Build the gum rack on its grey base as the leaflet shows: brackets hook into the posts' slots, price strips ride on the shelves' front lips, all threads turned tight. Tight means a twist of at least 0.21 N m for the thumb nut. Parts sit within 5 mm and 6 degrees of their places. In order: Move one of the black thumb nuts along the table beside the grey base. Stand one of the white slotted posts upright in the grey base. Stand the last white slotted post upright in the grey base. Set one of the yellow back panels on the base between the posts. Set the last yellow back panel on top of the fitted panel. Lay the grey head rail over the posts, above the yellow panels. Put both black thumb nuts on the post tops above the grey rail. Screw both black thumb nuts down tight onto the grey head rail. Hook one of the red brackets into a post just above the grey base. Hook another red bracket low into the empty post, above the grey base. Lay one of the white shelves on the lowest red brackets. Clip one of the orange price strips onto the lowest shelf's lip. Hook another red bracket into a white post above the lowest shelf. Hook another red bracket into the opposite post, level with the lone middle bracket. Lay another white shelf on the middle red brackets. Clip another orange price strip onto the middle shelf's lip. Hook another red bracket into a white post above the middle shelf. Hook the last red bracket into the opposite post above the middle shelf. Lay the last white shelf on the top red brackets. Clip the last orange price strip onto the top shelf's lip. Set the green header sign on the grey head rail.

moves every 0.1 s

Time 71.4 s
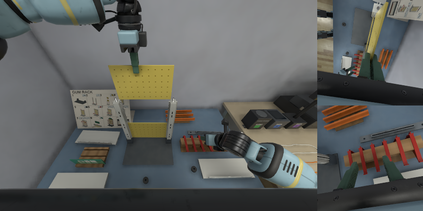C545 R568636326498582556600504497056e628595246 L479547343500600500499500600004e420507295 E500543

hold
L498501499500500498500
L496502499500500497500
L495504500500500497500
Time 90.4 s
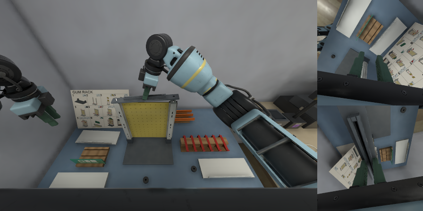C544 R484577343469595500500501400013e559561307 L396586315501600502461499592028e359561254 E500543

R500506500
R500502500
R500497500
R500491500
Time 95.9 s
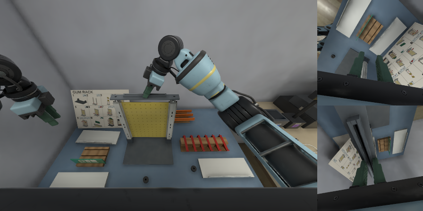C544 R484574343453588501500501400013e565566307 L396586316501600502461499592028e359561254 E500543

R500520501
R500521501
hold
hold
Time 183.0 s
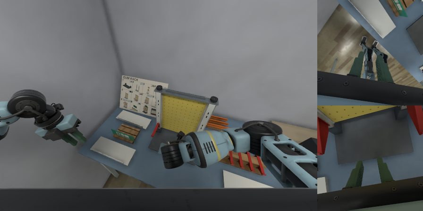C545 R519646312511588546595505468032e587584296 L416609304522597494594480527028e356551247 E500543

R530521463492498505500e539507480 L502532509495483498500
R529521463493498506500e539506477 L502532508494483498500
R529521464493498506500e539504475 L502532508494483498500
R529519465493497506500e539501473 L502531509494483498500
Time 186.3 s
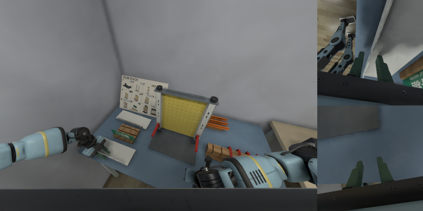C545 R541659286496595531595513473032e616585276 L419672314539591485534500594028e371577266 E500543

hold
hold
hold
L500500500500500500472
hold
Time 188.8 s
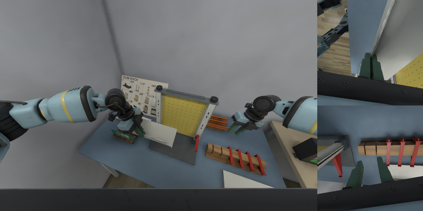C545 R603627332480598498596520481032e637552263 L483614317539591484535501594003e392558294 E500543

R526478528498496499500 L547470502
R522484521498497500500 L547471502
R515490513 L548472503
R507495505 L549473505
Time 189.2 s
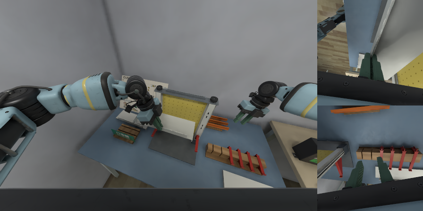C545 R612620342479598494597520484032e633551270 L504601319540590484535501594003e409553303 E500543

R502499500500500499500 L544480506
L533490508501499500500
L521497509
L510499506
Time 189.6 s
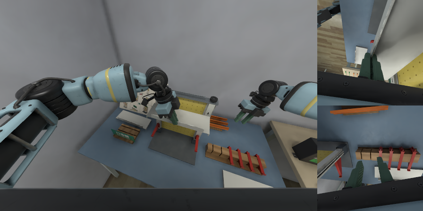C545 R612620342480598494597519484032e632551270 L518596322539591485534501594003e424550307 E500543

hold
R500500500
hold
L500499500
hold
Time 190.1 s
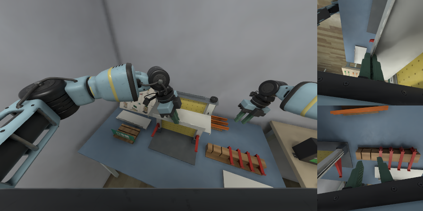C545 R612620342480598494597519484032e632551270 L520596323539591485534501594003e425550307 E500543

R500503500 L500502500
R500510499499500500500e502517501 L500509500499500500500e499511504
R500518499498500500500e504531501 L500517500e498524509
R500526498e507538500 L500523500499500500500e497534512
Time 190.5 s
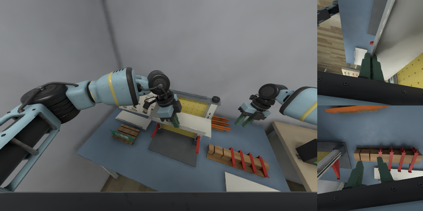C544 R612622337480598492597518484032e633554266 L520599318539591483534503594003e425551304 E500543

R500524500500500500500e507537499 L500521501e497535512
R500525500e505537499 L499524500e497535510
R500522500e504533499 L500521500e498532509
R500518500e504528499 L500517500e499528508
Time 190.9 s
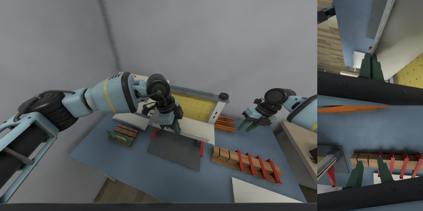C545 R612621329480598492597518484032e636558257 L520597310539590483534502594003e424555300 E500543

R500518500e504527499 L500518500e499527507
R500518500e503528500 L500518500e499527506
R499518500e502528499 L500518500e499526506
R500519500e502527499 L500518500501500499500e499526505
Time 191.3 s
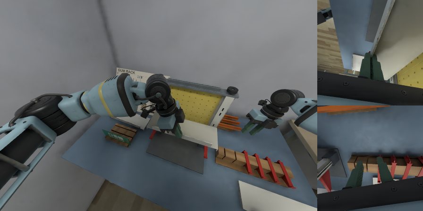C545 R612619323480598492597518484032e637559252 L520595304539590484534502594003e424556298 E500543

R500518501501500500500e502526499 L500517500e500526504
R500517501e501525499 L500516500e500524504
R500517500e501524500 L500516500e501523504
R500518501e501526500 L500518500501501500500e501524504
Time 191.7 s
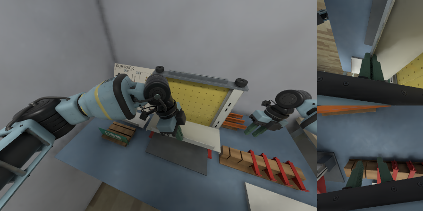C545 R612617320480598493597518484032e638560248 L520593301540590484534502594003e424558296 E500543

R500519501e500529500 L500519500e501526503
R499518500501499500500e500528499 L500517500e501525503
R499514501e500526499 L500513500e501523503
R500509501e499521500 L500508500501499500500e502517502
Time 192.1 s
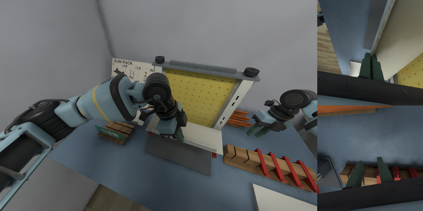C545 R612614317480598493597518485032e638563245 L520591298539591484534501594003e425559295 E500543

Re499513500 Le501509500
R500500500
L500500500
hold
hold
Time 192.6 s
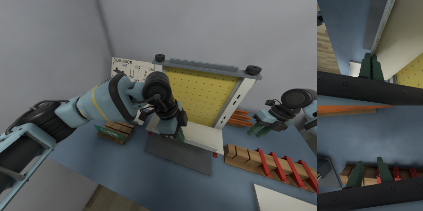C545 R612613317480598493597518485032e637565245 L520590298539591485534501594003e425560295 E500543

L502504501501501501500
L503507502502501502500
L503509503502501502500
L501510503502500502500
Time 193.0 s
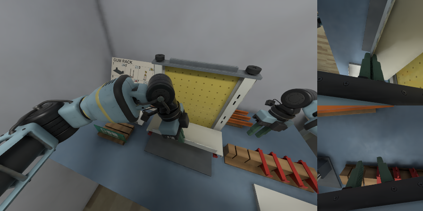C545 R612614317480598493597518485032e637565245 L521592299537592486535500594003e427561295 E500543

L499509502501500501500
L498506501
L498504501500500499500
L498503500500500498500
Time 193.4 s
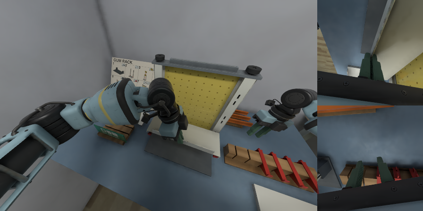C545 R612614317480598493597518485032e637565245 L521596299536592487535500594003e427562294 E500543

L499503501499500497500
L500503502499500497500
L501502503
L502501504500500499500
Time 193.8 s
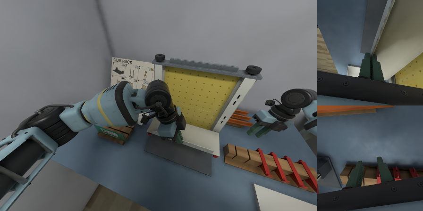C545 R612614317480598493597518485032e637565245 L520597300539591485535500594003e425564294 E500543

L502502503
L501504502
L500505501
L500505500
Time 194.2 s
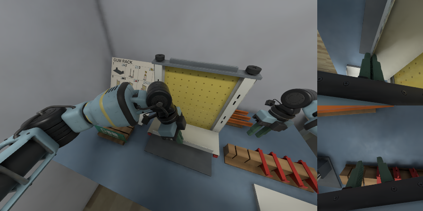C545 R612614317480598493597518485032e637565245 L521599301540591485535500594003e426565294 E500543

L500503500
hold
hold
R500500500500501500496 L500501500499500500525
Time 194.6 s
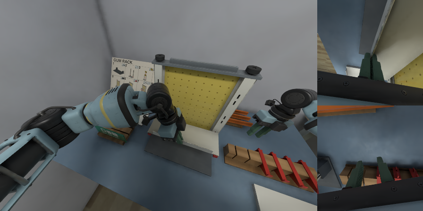C545 R612614317480598493597518485032e637565245 L521600301540591486535500594003e425565294 E500543

hold
hold
hold
R500500501500499500500 L499498500
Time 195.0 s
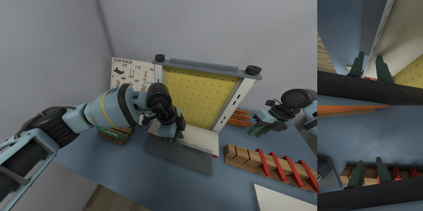C545 R612614317480598494597518484028e637565245 L521600301540591485535500594028e426566293 E500543

R499500505501494500500 L495488502501500500500
R497500509502490500500 L489476502
R496499512503486499500 L483468494500501499500
R496498514503483499500 L478465485
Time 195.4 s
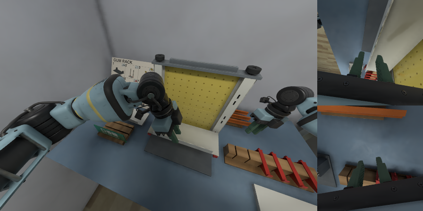C545 R611613322482598494598518502028e635567248 L515589299540590485536499593028e422561294 E500543

R495497515503482499500 L472466479500500500500
R495497514503482499500 L466469476500499501500
R496497513503483499500 L461473476499498503500
R495497514503483498500 L458475478499498504500
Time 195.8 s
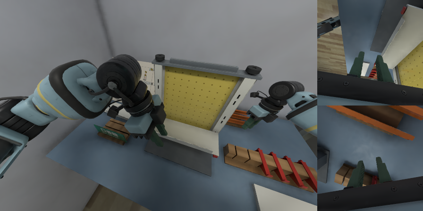C545 R609612328485599494595516528028e632568255 L500576290539591486533500594028e410555292 E500543

R495496514503482498500 L455479480499498504500
R495496514503482499500 L452482482499498504500e461486483
R495497514502482499500 L450485485500498504500e459487479
R496497514502482499500 L449488488500497504500e459491475
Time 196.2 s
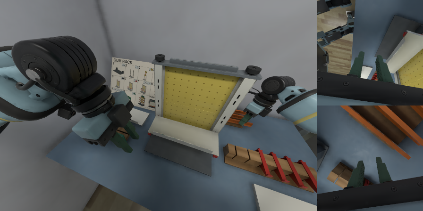C545 R607610334489599494583513554028e627567261 L480568282534593488530501595028e393549285 E500543

R496497514502482499500 L447493491499497505500e458496471
R496497514502483498500 L446497495499498505500e459498467
R496499515502483498500 L447503501500498505500e461501464
R496499515502482499500 L448509507500497505500e466503463
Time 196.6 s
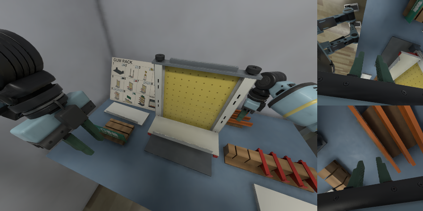C545 R606609339492599494569510572028e623566267 L459567281529595489527503596028e376548270 E500543

R497500515501482499500 L453516515500497505500e472505466
R497501515501482499500 L459520521500497505500
R497504514501483499500 L466515517500498504500
R498506513501483499500 L473507510501498504500
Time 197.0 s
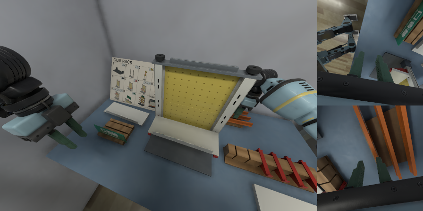C545 R604610346495600494545508589028e618565273 L440574288523597490522504597028e366550258 E500543

R499506509501486499500 L484502504
R500506505501490499500
R500504503501494499500
R500502501
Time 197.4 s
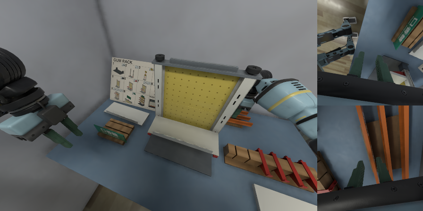C545 R604612348497600494532506595028e615565275 L437575289522597491521504598028e365550255 E500543

L500500500
hold
R501500500
R505503498
R509505495499500500500
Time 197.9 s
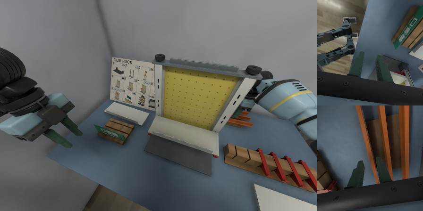C545 R605613348498600494532506594028e616565275 L437575289522597491521504598028e365550255 E500543

R511509493
R511512494
R507517496
R503519499
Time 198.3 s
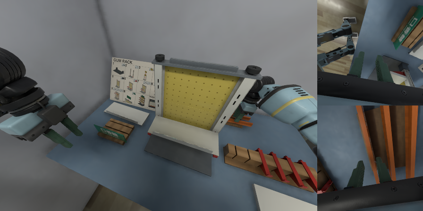C545 R609618346497600494532507594028e617567272 L437575289522597491521504598028e365550255 E500543

R501517500
R500511501
R499506500
hold
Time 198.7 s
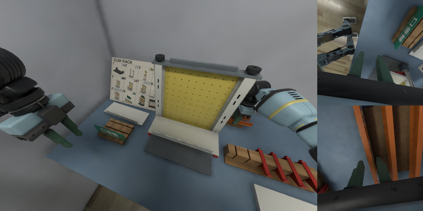C545 R609623346497600494532507594028e617570272 L437575289522597491521504598028e365550255 E500543

R500500500
hold
R500500500500500501472
hold
hold
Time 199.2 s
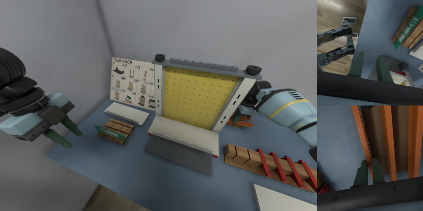C545 R609624346497600494532507594009e617570272 L437575289522597491521504598028e365550255 E500543

hold
R500498500
R500489500
R500478499
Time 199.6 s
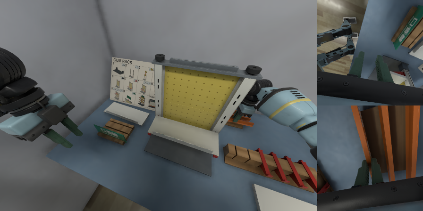C545 R609620346497600494532507594008e617569272 L437575289522597491521504598028e365550255 E500543

R502472497
R504471494e510485496
R511471484500499502500e519487485
R516470472501498503500
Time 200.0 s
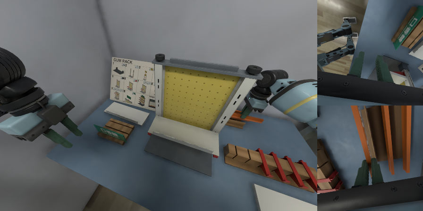C545 R612608340495600494531507595008e622563269 L437575289522597491521504598028e365550255 E500543

R518472464501498504500
R516473460501499504500
R511474458501499504500
R504475456501498503500
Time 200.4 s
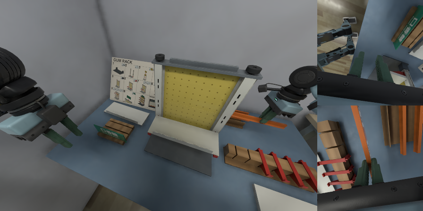C545 R618596323491600497529505596008e635559253 L437574289522597491521504598028e365550255 E500543

R495478456500499503500
R487480459500499503500
R482484468501499502500
R482490478
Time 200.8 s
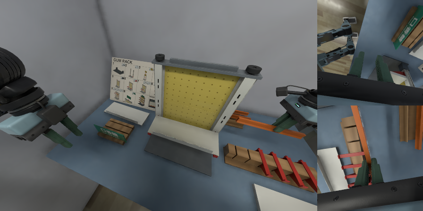C545 R613588309489599499527504596008e642554239 L437574289522597491521504598028e365550255 E500543

R488496489500500501500
hold
R499500500
hold
hold
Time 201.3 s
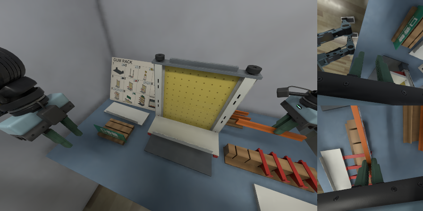C545 R610587306488599499527505596008e643553237 L437574289522597491521504598028e365550255 E500543

hold
B497501500
B487505500
B473510500
B460514500
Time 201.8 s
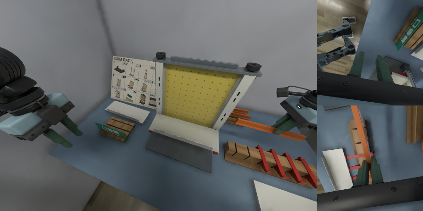C545 R610588306488599498527505596008e642553236 L437575288522597491521504598028e364550254 E500544

B450517501
B445519501
B445520501
B448519500
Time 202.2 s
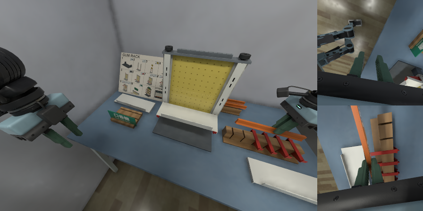C544 R610587306488599499527505596008e642553237 L437574289522597491521504598028e365550256 E500543

R500500501 B455516500
B466512500
B480507501
hold
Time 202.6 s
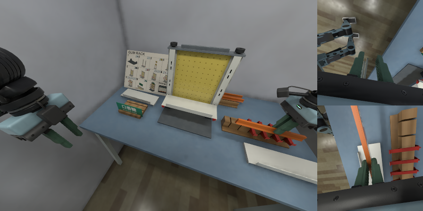C544 R610587306488599499527504596008e643553238 L437574289522597492521503598028e365550256 E500543

hold
hold
hold
hold
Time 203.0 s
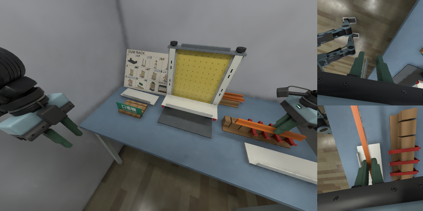C545 R610587306488599498527505596008e642553237 L437574289522597491521504598028e365550255 E500543

hold
hold
R485499505500502503500
R468497508501504506500
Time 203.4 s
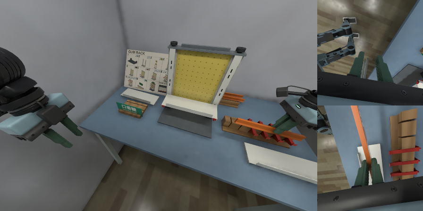C545 R608587307486599499528505596008e642554238 L437574289522597491521504598028e365550255 E500543

R457495510501505508500
R451493510501506509500
R449492512500506508500
R450491514500505506500
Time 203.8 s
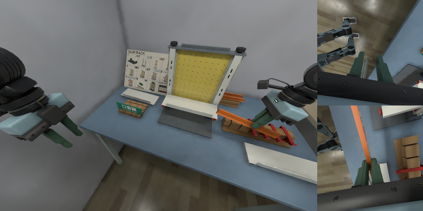C545 R588584311475597501535508593008e638559248 L437574289522597491521504598028e365550256 E500543

R452491518500504505500e480506535
R454491522501504503500e477505536
R457492526501503500500e471504540
R459494529500501498500e467500541
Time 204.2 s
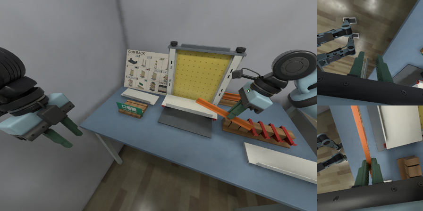C545 R568581321471596503540509591008e627561264 L437574289522597491521504598028e365550256 E500543

R462497532500500496500e467489539
R464499535501500494500e464487537
R465502534501499492500e460484536
R464506532500498490500e457481533
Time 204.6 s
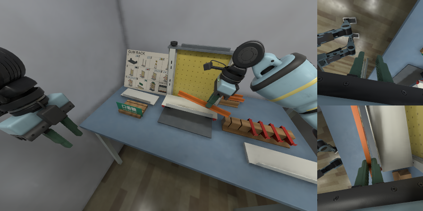C545 R551580335479598502540506591008e611556281 L437574289522597491521504598028e365550255 E500543

R464511527500498488500e455485529
R464515520501497488500e454492525
R471518511501497489500
R482517504501498492500
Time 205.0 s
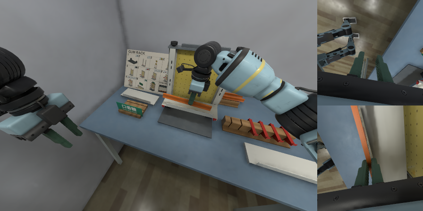C545 R537586344497600502537500593008e592552291 L437574289522597491521504598028e365550255 E500543

R491512501500499496500
R497505500500499499500
hold
hold
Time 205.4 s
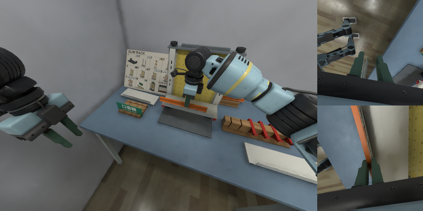C545 R534589344500600502536498593008e589553292 L437574289522597491521504598028e365550255 E500543

R500500500
hold
R500501500
R500504501
R500507502
R500509502
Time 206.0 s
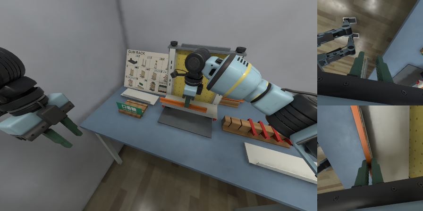C545 R534591344500600502536498593008e589553292 L437574289522597491521504598028e365550255 E500543

R500509501
R501508502
R502511503
R502514504
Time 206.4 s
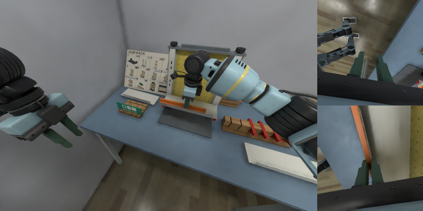C544 R534592345500600502536498593008e589554293 L437574289522597492521504598028e365550256 E500543

R502517504
R502520504
R502522504
R502522504
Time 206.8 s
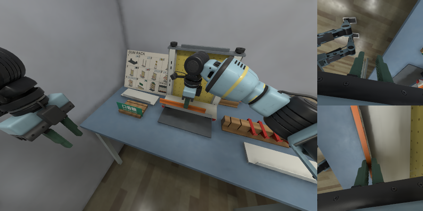C544 R534593346500600502536498593008e589555293 L437574289522597492521503598028e365550256 E500543

hold
hold
R502516503
R502513503
R502508502
